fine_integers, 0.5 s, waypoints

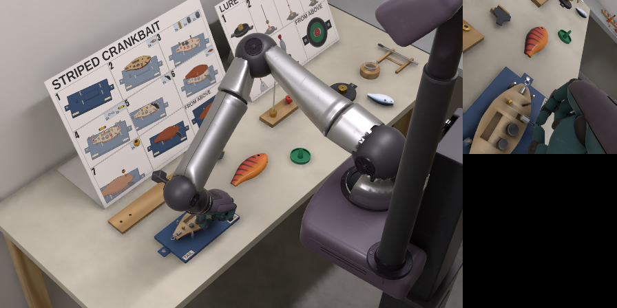R 382 152 37, -1 2 -100, -9 -100 -1, 0, tips 18 35 106, 19 54 109, 6 44 64, -10 42 58, -22 41 52. Base. Camera -303 1023 1408, 41 -57 -71, -80 -59 1
38240,15173,3696,-31228,1400,230,0,1768,3491,10622,1876,5361,10860,611,4423,6412,-970,4156,5755,-2169,4129,5170,0,0,0

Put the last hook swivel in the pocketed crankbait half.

38360,14873,3081,-31231,1348,438,0,1733,3838,10473,1947,4922,10597,608,4432,6417,-1023,4213,5750,-2090,3995,5288,-12,-33,0
